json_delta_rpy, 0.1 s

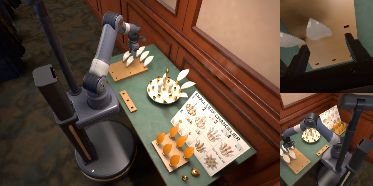R 466 316 141, -13 0 -99, -2 -100 1, 67. Base. Camera -55 -752 1096, 31 55 -78, 88 -48 1

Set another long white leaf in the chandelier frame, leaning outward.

{"arm": {"position": {"x": -2.7, "y": 3.6, "z": -10.2}}}
